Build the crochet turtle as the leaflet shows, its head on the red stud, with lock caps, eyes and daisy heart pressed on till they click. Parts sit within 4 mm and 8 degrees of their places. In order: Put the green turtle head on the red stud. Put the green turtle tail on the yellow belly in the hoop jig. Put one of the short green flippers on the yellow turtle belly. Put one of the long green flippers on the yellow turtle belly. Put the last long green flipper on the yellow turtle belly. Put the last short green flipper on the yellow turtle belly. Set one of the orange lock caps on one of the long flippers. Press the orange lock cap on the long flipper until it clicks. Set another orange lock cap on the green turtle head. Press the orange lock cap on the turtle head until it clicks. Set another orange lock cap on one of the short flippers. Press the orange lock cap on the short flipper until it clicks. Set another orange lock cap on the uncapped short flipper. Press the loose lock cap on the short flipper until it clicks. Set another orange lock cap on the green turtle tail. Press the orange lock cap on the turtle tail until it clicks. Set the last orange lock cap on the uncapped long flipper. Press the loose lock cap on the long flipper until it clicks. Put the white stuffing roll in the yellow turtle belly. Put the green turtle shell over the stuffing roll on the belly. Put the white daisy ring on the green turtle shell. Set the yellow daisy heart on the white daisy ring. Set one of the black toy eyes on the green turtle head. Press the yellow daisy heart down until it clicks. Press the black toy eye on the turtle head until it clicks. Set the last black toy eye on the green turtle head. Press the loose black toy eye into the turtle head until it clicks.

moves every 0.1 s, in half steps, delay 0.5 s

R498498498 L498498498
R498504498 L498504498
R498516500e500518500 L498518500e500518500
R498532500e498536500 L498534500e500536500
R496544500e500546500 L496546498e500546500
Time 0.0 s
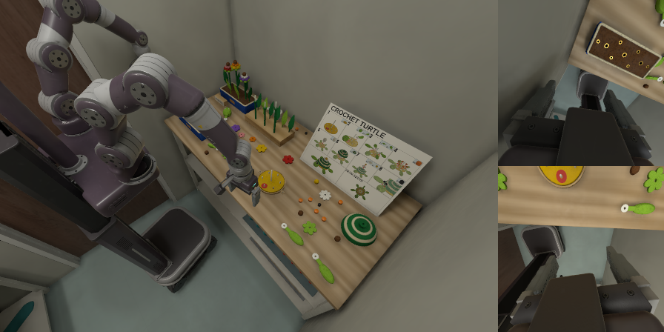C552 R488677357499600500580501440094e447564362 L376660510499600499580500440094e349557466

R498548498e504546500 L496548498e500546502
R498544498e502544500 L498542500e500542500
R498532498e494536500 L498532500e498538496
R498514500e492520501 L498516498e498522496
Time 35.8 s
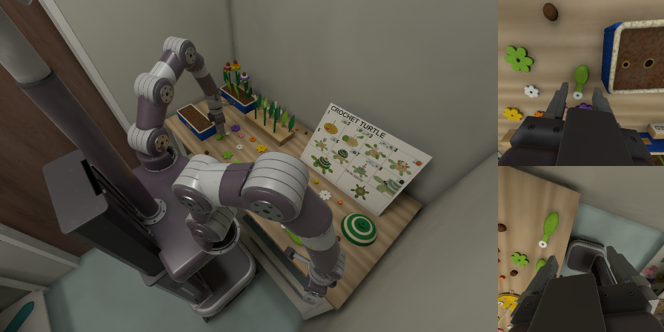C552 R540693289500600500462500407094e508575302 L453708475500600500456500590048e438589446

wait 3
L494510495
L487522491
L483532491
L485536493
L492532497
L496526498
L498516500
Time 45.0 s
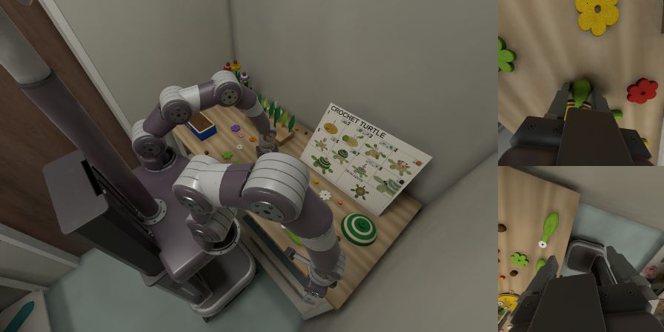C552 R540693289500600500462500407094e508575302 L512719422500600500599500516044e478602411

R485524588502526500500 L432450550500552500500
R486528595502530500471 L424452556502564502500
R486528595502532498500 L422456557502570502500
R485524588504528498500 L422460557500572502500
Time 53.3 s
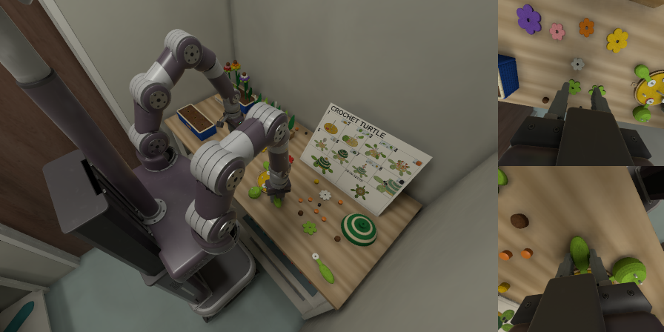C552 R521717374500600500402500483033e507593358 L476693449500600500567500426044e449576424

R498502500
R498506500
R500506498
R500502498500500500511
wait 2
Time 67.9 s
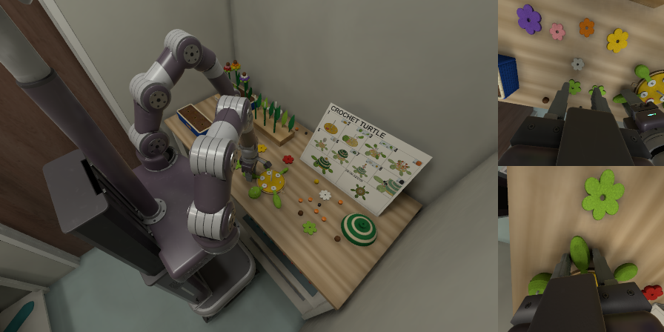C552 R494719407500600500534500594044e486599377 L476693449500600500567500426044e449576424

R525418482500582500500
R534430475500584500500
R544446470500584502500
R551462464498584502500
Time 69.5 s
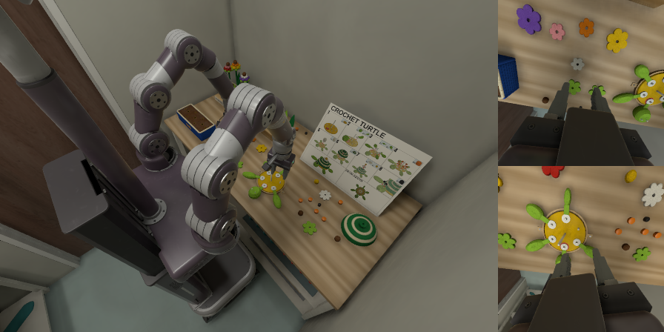C552 R525691388500600501583501444044e500578354 L477693449500600500567500426044e449576424

B499501495
B497504487
B494506478
B491509470
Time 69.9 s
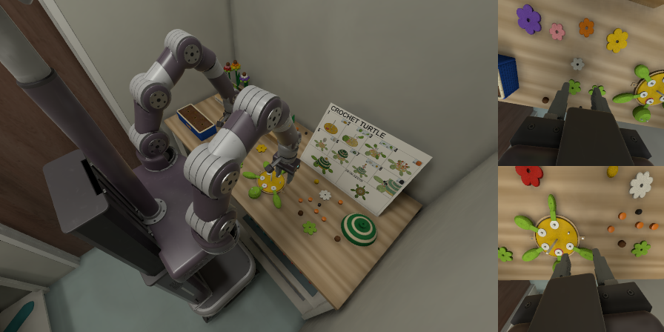C552 R529693386500600500577500436044e502579354 L476693449500600500567500426044e449576424

B489512461
B487514453
B486516445
B484518438
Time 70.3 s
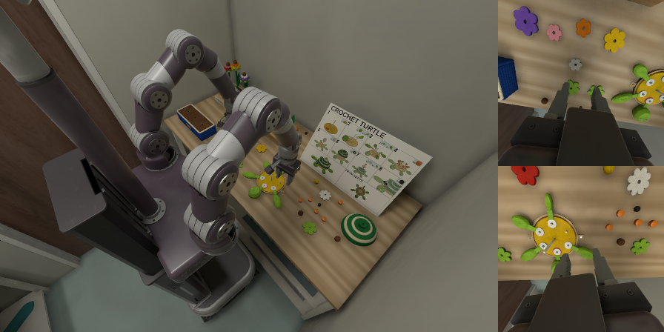C552 R529693383500600500575500434044e501579353 L478693448500600500565500424044e450576424

B483520433
B481521428
B480522424
B480523421
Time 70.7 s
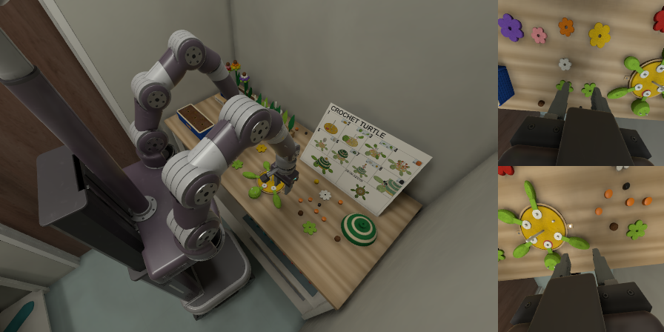C552 R525693369500600500565500424044e493579343 L484693441500600500553500415044e453576421

B480524420
B479525418
B479524419
B479524419
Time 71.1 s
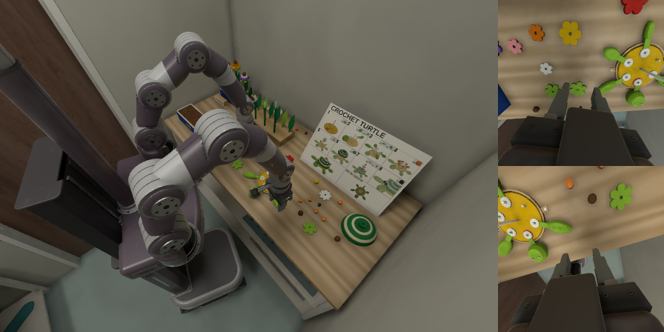C552 R518693353500600500549500413044e483579334 L491693431500600500537500407044e456576418

B480523422
B480523424
B482521430
B483519436
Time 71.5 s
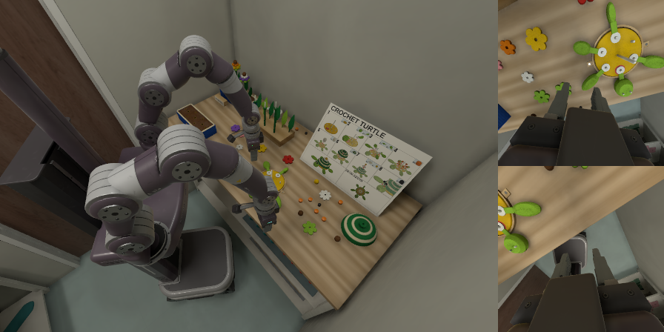C552 R504693334500600500527500404044e467579324 L497693416500600500513500401044e460576412

B485517441
B486516447
B488513455
B490510463
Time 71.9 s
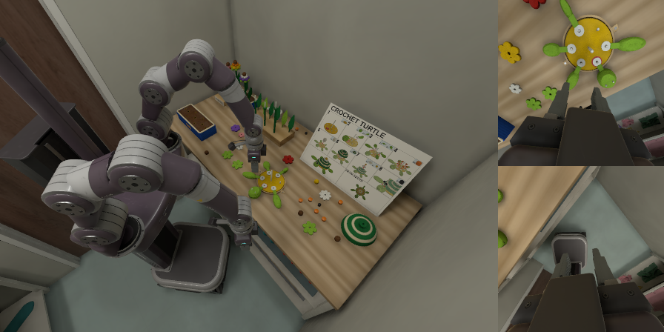C552 R487693320500600500504500400044e448579319 L499693401500600500490500401044e462576406

B493508471
B495506480
B497503490
B498502494
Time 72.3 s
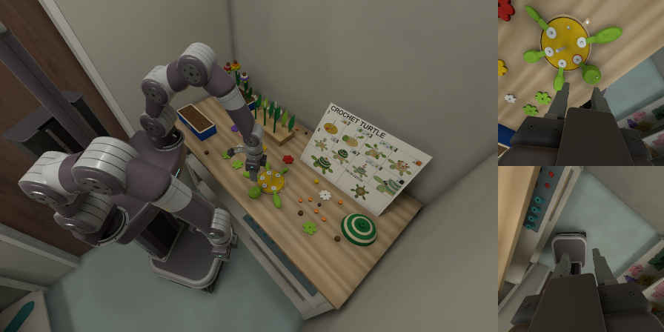C552 R471693312500600500485500401044e430579318 L498693389500600500471500404044e463576400

B496505486
B492510471
B488516456
B485521445
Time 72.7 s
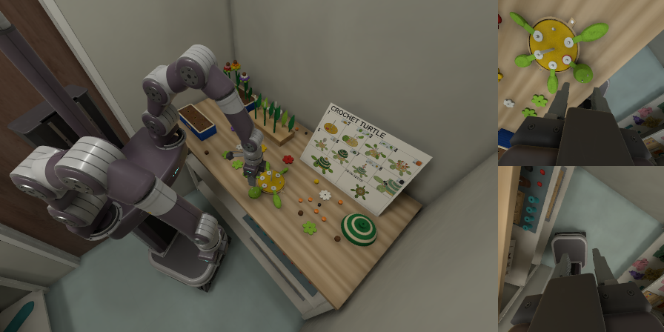C552 R466693309500600500479500402044e425579318 L498693385500600500465500406044e463576398

B483524436
B482525431
B481526428
B482525431
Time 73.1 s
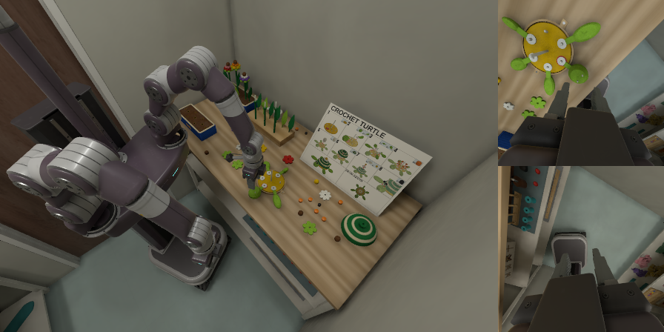C552 R458693307500600500471500404044e419579320 L496693380500600500458500409044e463576396

B483523437
B485520446
B489515459
B493510472
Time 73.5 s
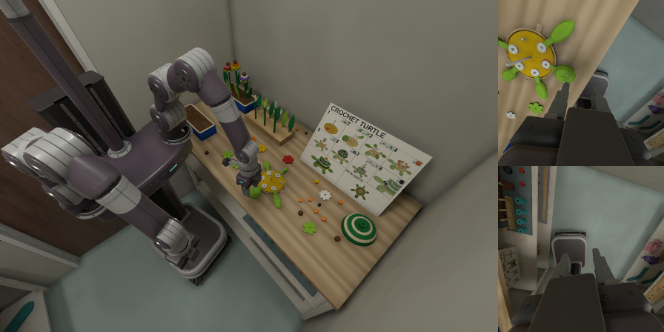C552 R442693307500600500454500411044e408579325 L493693372500600500443500418044e463576393

B497505487
hold
hold
hold
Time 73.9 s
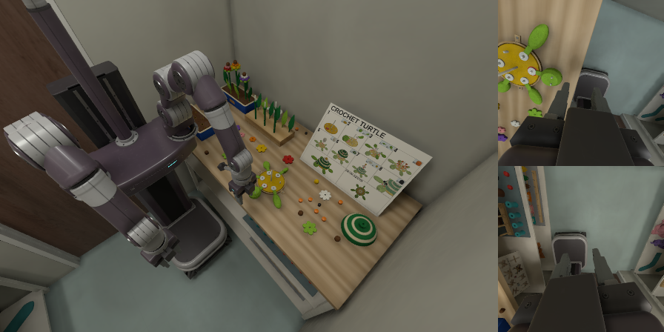C552 R426693309500600500439500421044e395579333 L487693364500600500429500430044e462576390

hold
hold
hold
hold
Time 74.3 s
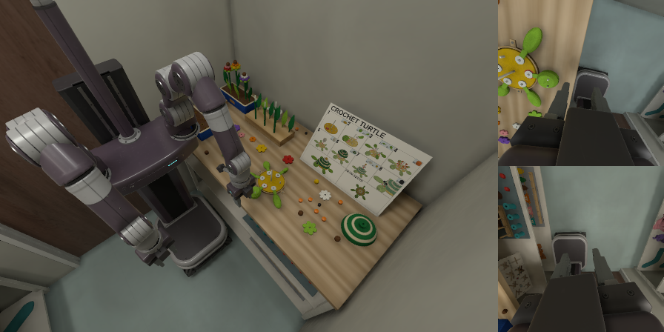C552 R424693309500600500436500423044e392579336 L487693362500600500426500432044e462576389

L501494514500494500500
L502490530502486500500
L506486550502476498500
L510480567502468498500
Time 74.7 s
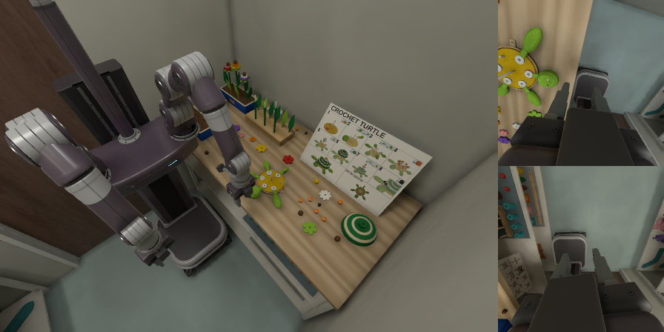C552 R424693309500600500437500423044e392579336 L486693362500600500426500432044e462576389

L513476587504460498500
L516474601504454498500
L517472609504450498500
L517472609504450498500
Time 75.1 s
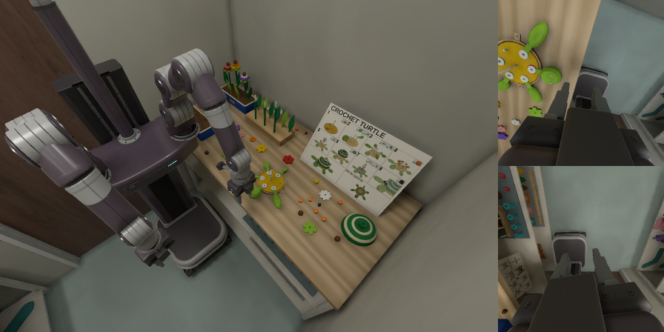C552 R424693309500600500437500423044e392579336 L487692366500600501431500427044e462575391

L517472609506452498500
L517472611506452496500
L515472609506452496500
L515472611506450496500
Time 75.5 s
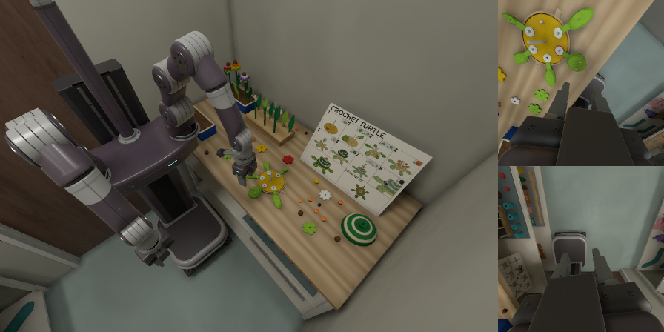C552 R424693309500600500437500423044e392579336 L490687385501600502457502410044e461569402

L517470611505450494500
L517468611505450494500
L515470609505452494500
L515470609505452492500
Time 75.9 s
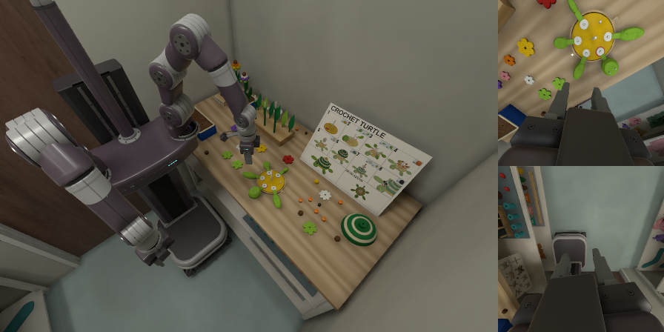C552 R424693309500600500437500423044e392579336 L494681408502600504492505400044e459564415

L515470609503452492500
L515470611503450492500
L515470611503452492500
L515472611503452492500
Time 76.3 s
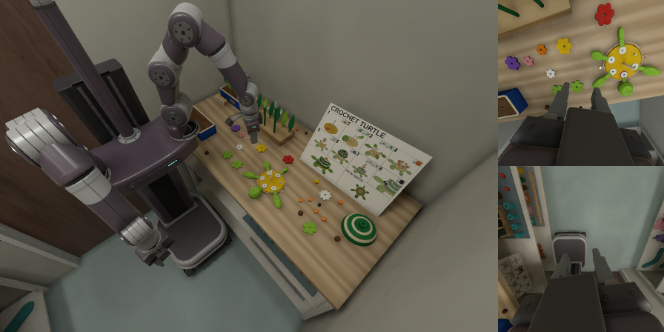C552 R424693309500600500437500423044e392579336 L497675431503600507529506405044e455561426

L513474609503452492500
L513474609501454492500
L513476611501454492500
L513480613501452490500
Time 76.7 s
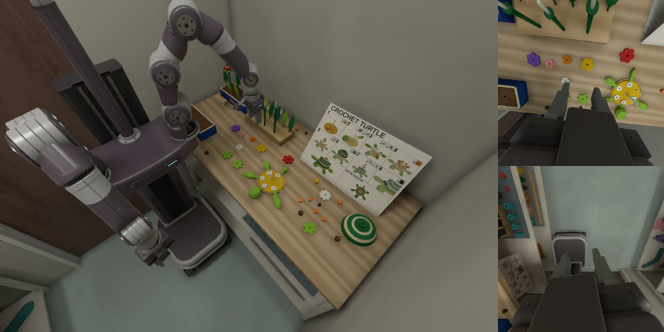C552 R424693309500600500437500423044e392579336 L501670455506599510561504421044e453560434

L513484613501450490500
L513490611501450488500
L515496611501450488500
L517502613501448486500
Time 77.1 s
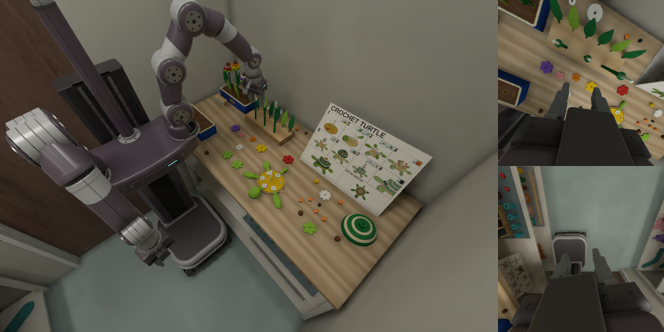C552 R424693309500600500437500423044e392579336 L504664478508599512585500447044e454561443

L517514611499446486500
L517526607499444484500
L516544597495444486500
L515558585489446489500
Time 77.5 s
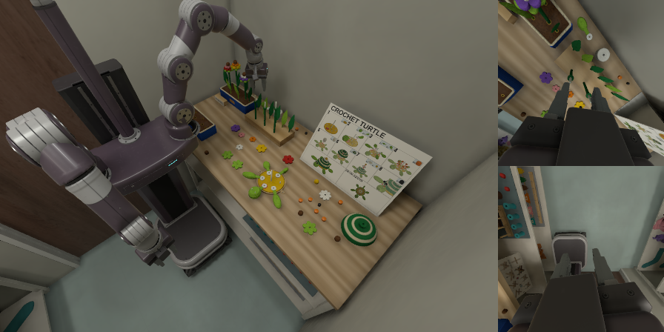C552 R424693309500600500437500423044e392579336 L507662502510598515598493481044e457565454

L514576567485452491500
L510586547484458495500
L506580526486470497500
L503566514488480499500
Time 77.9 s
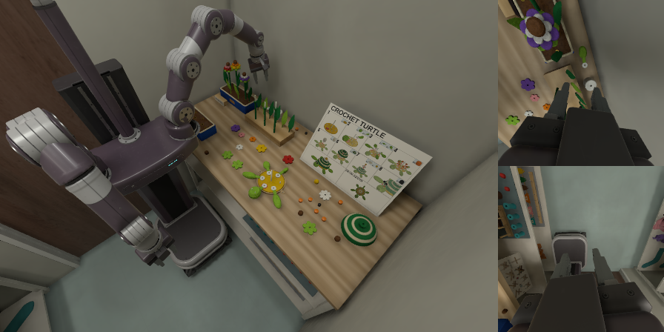C552 R424693310500600500437500423044e392579336 L510667525513598517596483522044e462575467

L500552506492486501500
L500540502496492500500
L500528500
L500518500500498500500
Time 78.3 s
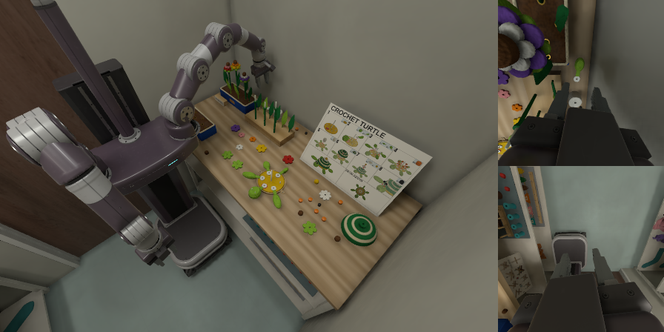C552 R424693310500600500437500423044e392579336 L513684538512599509582485555044e468592482

L500508498
L500504498
hold
hold
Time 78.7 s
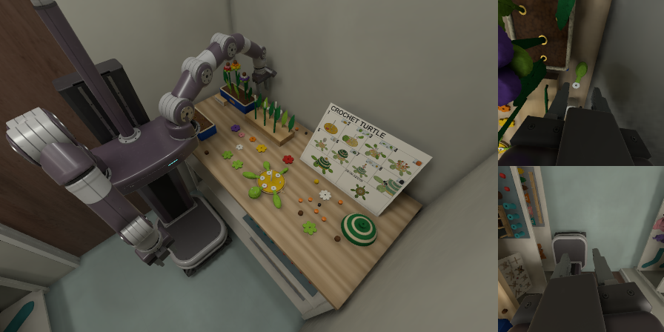C552 R424693310500600500436500423044e392579336 L513695539511599505577489563044e470605487

hold
hold
hold
hold
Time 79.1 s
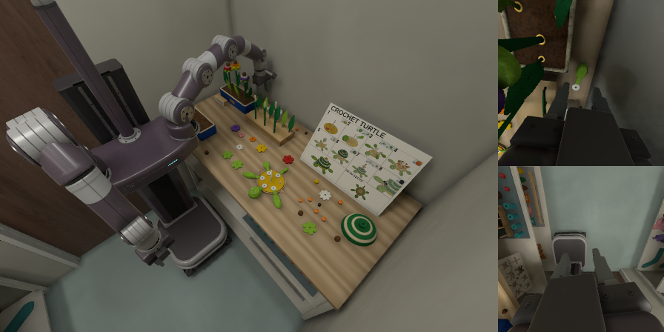C552 R424693310500600500437500423044e392579336 L513697539510599505577489563044e471606487

hold
L496496496
hold
L498498496
hold
L498498498
hold
L500502500
L502510502498500498500
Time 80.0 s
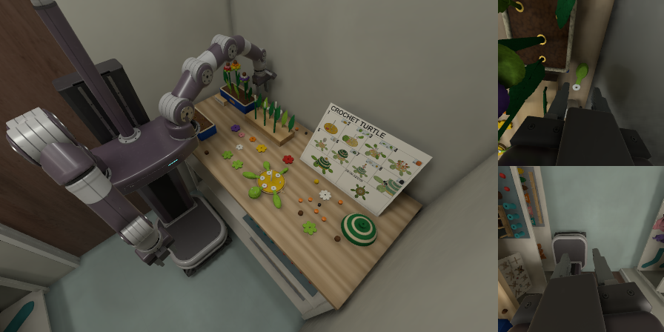C552 R424693310500600500437500423044e392579336 L513697539511599505577489563044e471605487

L504518502
L504526504500502500500
L506532503500502500500
L506536501
L504538502
L502536502
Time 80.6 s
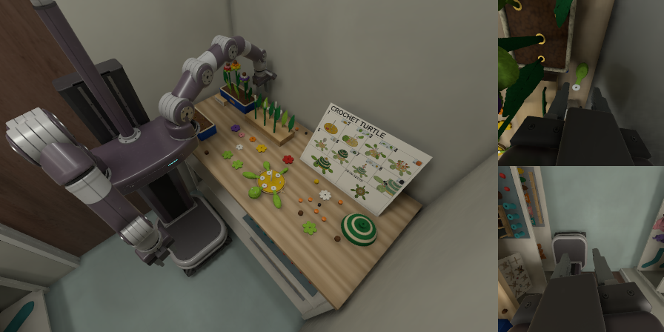C552 R424693309500600500437500423044e392579336 L514698539511599504577489563044e471607488

L500534500
L500532498
L498528498500502500500
L498522498
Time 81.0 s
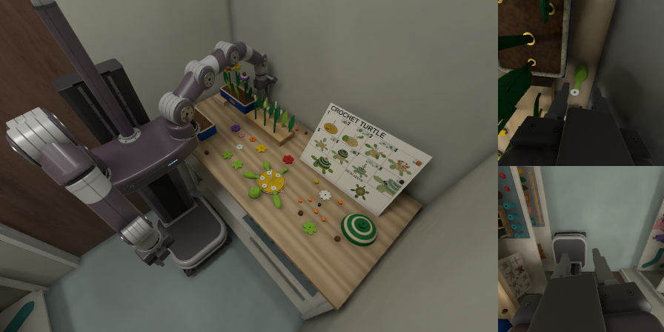C552 R424693310500600500437500423044e392579336 L515706540511599503577490563044e473615490

L498518500
L498516500
L498510500
L498508498
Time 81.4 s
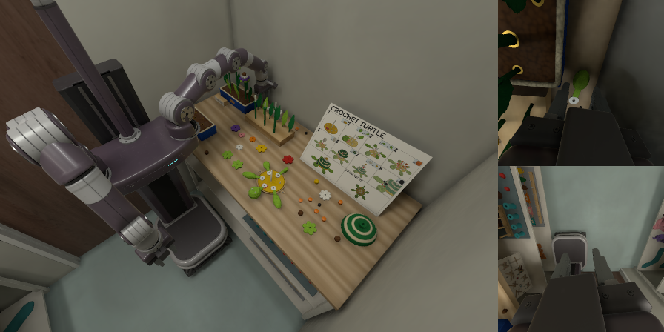C552 R424693310500600500437500423044e392579336 L516713540511599503577489563044e473620490

L500504498
L500502498
hold
hold
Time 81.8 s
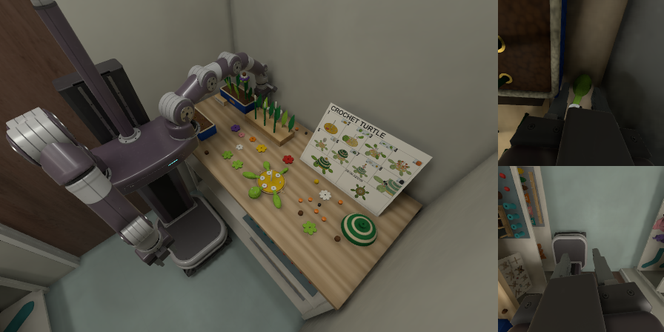C552 R424693310500600500437500423044e392579336 L516718540511599503578490562044e473624491

L498498498500500500460
L498498498500500500460
L498498498500500500460
hold
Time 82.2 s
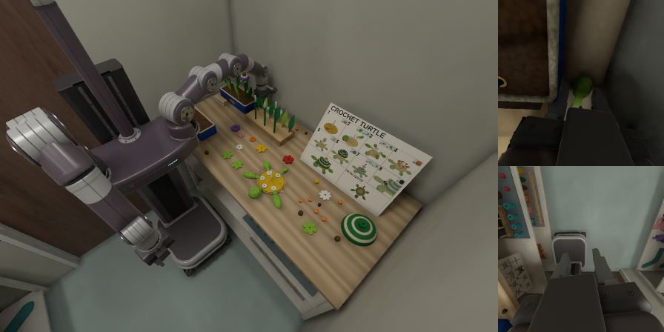C552 R424693310500600500437500423044e392579336 L516720540511599503578490562044e474626491

hold
hold
L498492500
L498484500
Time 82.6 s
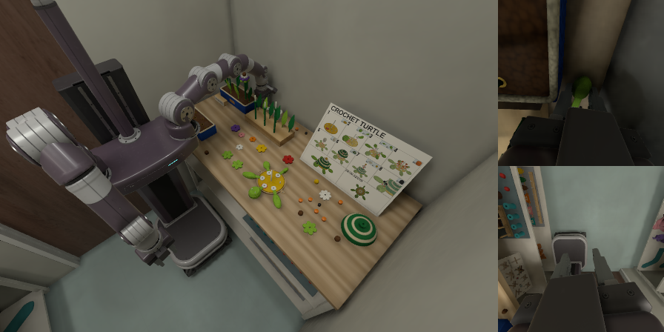C552 R424693310500600500437500423044e392579336 L516720540511599503578490562033e474626491

L498476498
L498470498
L498462498
L498454498
L496452496
L494452497500498500500
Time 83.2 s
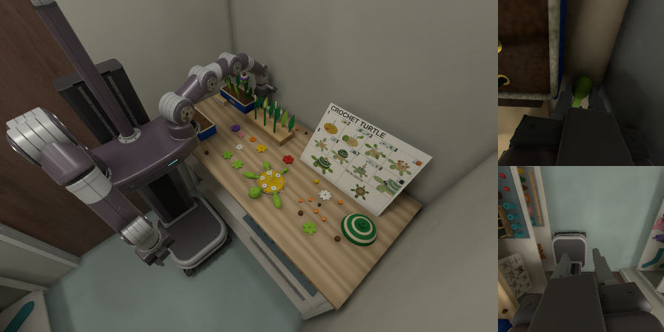C552 R424693310500600500437500423044e392579336 L516717540511599503578490562033e473623491

L492450497
L492446495502502500500
L491440493504504500500
L493434489506508498500
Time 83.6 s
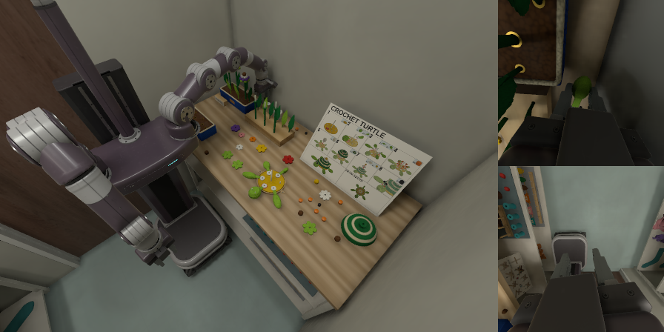C552 R424693310500600500437500423044e392579336 L516710540511599503578489562033e473618490

L495422484508514497500
L496412480510520499500
L497408468512526501500
L496408454514532501500
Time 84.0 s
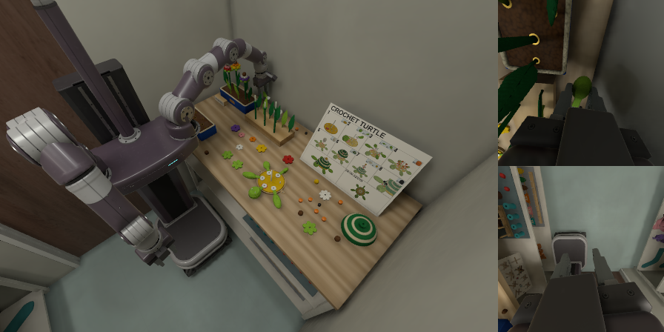C552 R424693310500600500436500423044e392579336 L514697539511599505578488561033e471606487

L495416436512538503500
L489430419509544507500
L488448405507546509500
L487464397503546512500
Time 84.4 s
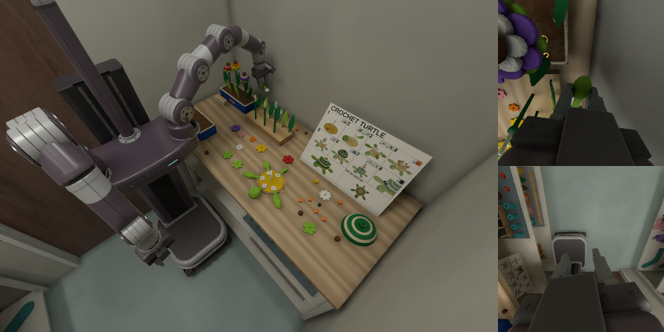C552 R424693310500600500436500423044e392579336 L514679535514598511586482548033e467590480

L487476393501546512500
L487486391499546512500
L487494389499544512500
L489502389499544512500
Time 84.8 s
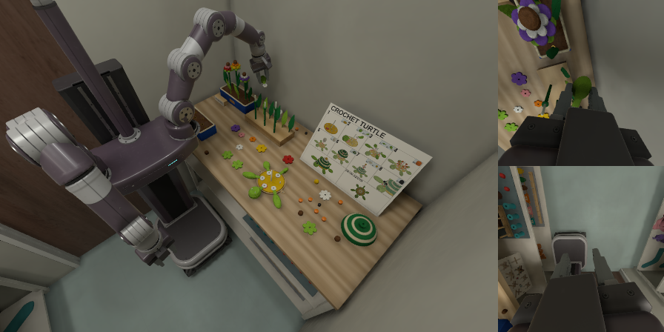C552 R424693309500600500436500423044e392579336 L512664518515598515597483518033e462574465

L493510388499546510500
L497516390497546508500
L501524394495544508500
L506530399497542508500
